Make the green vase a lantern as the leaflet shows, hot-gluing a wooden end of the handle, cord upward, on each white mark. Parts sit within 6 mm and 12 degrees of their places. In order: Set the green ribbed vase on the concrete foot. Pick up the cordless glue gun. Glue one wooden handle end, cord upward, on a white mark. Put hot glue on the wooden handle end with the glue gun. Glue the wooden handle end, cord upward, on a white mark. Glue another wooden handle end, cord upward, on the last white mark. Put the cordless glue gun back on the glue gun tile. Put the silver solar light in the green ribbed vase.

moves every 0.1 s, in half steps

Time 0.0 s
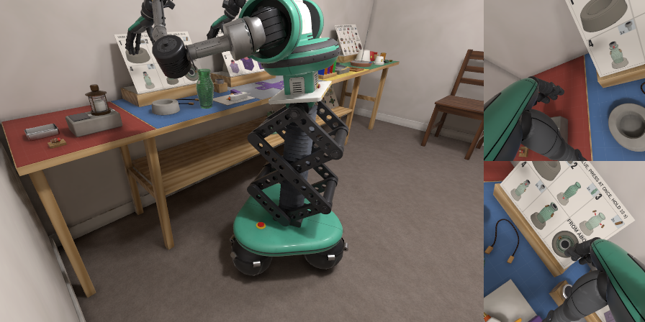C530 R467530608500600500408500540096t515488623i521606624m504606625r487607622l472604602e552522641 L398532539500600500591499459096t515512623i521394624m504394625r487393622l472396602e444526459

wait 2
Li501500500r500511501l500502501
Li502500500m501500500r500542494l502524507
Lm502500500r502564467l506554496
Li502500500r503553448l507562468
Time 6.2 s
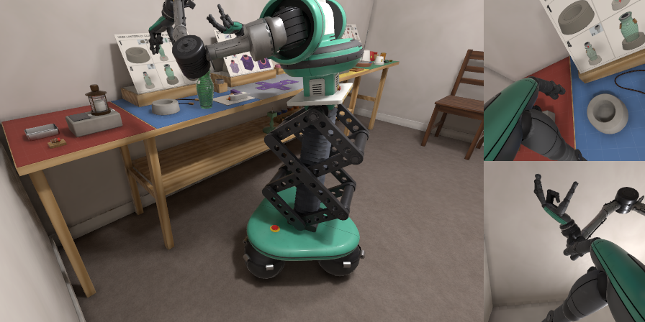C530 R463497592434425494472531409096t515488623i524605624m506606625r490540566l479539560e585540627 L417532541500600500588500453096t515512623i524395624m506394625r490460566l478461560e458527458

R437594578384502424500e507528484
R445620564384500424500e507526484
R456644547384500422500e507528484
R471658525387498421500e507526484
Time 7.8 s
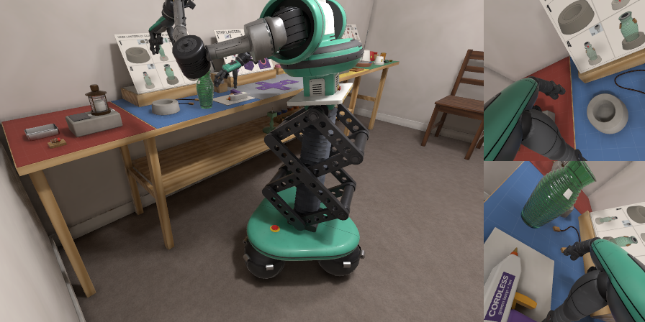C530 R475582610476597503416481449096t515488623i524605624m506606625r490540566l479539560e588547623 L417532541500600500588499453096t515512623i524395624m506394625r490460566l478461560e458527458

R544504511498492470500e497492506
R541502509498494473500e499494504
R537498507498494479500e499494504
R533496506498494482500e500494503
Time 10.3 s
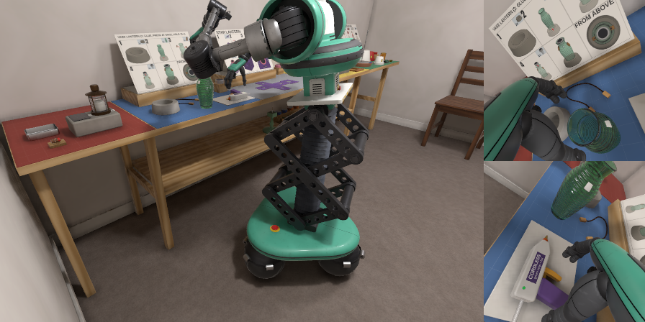C530 R487582612500600500418500443092t515494624i524601625m506601625r490540566l479539560e588544624 L451542571500600499583500445085t515503624i524403626m506403625r490460566l479461560e462531481

hold
L499524501t500497500i500502500m500503500
L500550503503500500500t500495501i500501500m500502500
L500562503t500488501i500504501m500505500r500500498l500500498
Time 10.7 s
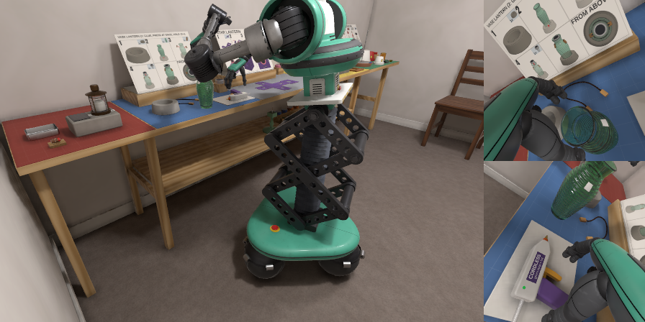C530 R487582613500600500418500443092t515494624i524601625m506601625r490540566l479539560e588544624 L451548571500600500583500445080t515499625i524404626m506405625r490460566l479461560e463534480

L501556501t500498500i499500500m500501500r500500501l501500500
L501544501t500502500i500502500r500500501
L500532500r500500501l500500501
L500516500
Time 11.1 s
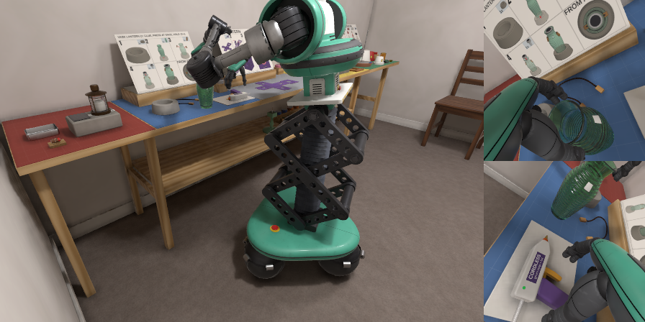C530 R487582613500600500418500443092t515494624i524601625m506601625r490540566l479539560e588544624 L451557571500600501583500444078t515499625i524407626m506406625r490460566l479461560e464539477

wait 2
L500500500t500499500i500501500m501503500
L500502500t500493500i500507500m501508500
Lt500490500i500510500m500512500
Lt500490500i500510500m500512500
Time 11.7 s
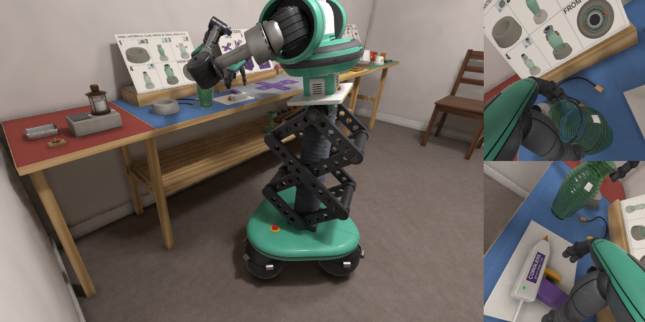C530 R487582613500600500418500443092t515494624i524601625m506601625r490540566l479539560e588544624 L451557572500600501583500444066t515494625i524413626m507414625r490460566l478461560e464539477

Lt500491500i500510500m500510500
L500498500t500496500i500504500m500501500
L501490499t500502500i500499500m500501500
L501476499t500494499i500502499m500504499r500500499l501500499
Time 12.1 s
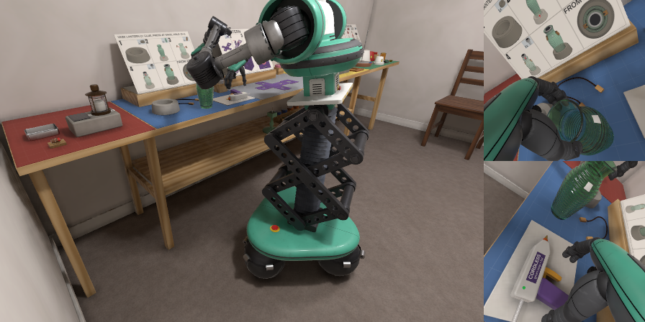C530 R487582613500600500418500443092t515494624i524601625m506601625r490540566l479539560e588544624 L451557571500600501583500445059t515491625i524418626m506418626r490460566l478461560e464539477

L500452500t500486499i499507499m500509498r500500497l501500497e489474512
L499436499t501478498i499510499m500511498
L490430496499508501500r500500497
L478436491497518500500t501478497i499511499m500512497r500500497l501500498
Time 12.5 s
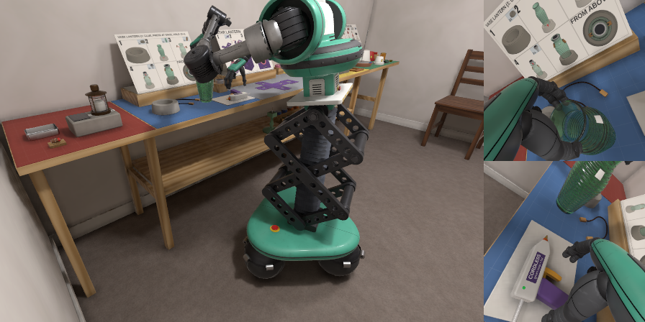C530 R487582613500600500418500443092t515494624i524601625m506601625r490540566l479539560e588545625 L450546571500600500582500443058t515491625i524418625m506418626r490460563l479461557e462534479

L464458486500528500500l501499498
L457482482500534500500r500500497l501499498
L451496479500536500500t501479498r500500497l500500498
L450496480500538500500
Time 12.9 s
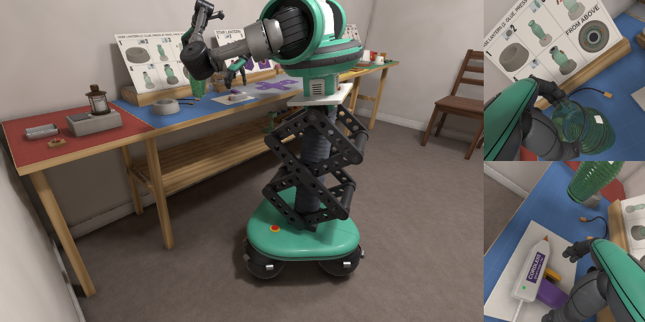C530 R487582612500600500418500443092t515494624i524601625m506601625r490540566l479539560e588545625 L442541568500600499567500426057t515491624i524418625m507419625r490460560l479460554e460531474

L451496482500538500500r500499497l500500498
L453496480500538500500
L453496480500538500500
L453496480500538500500r500499499l500499499
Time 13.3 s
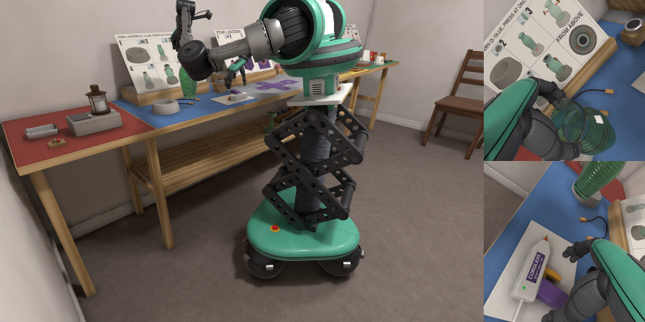C530 R487582613500600500418500443092t515494624i524601625m506601625r490540566l479539560e588545625 L431541564500600499544499410058t515491624i524418625m507419625r490459557l479460552e459530469

L450498480501536501500
L450500480501536501500
L453502480500538500500r499499499l500499499
L453500480500538500500
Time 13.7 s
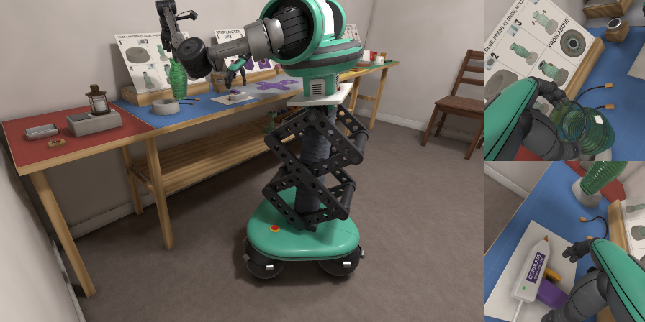C530 R487582612500600500418500443092t515494624i524601625m506601625r490540566l479539560e588545625 L421542560500600499519499402058t515491624i524418625m507419625r490458557l478459552e459528469

L453502480500536500500
L451500482501536501500
L451502482501538501500
L454502482500538500500
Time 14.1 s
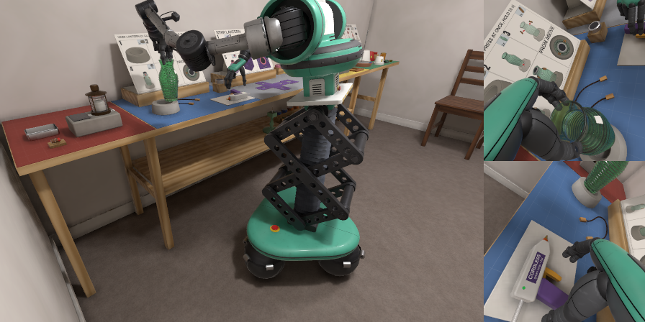C530 R487582612500600500418501443092t515494624i524601625m506601625r490540566l479539560e588545625 L411543557500600500492500400058t515491624i524418625m507419625r490458556l478458551e458523475

L463500484499532501500
L471498490500524503500
L484498493
L496498496500504500500
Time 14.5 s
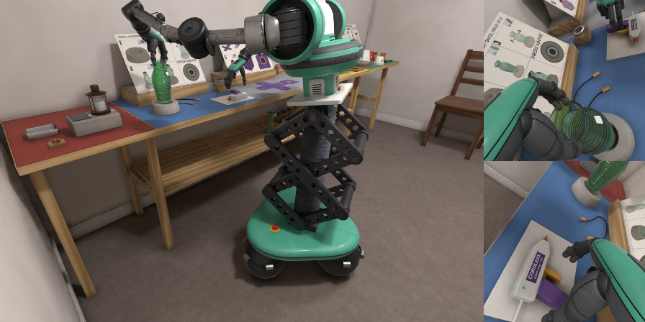C530 R487582613500600500418501443092t515494624i524601625m506601625r490540566l479539560e588545625 L404543554500600500475500403058t515491624i524419625m507419625r490458556l478458551e459515483

hold
hold
hold
hold
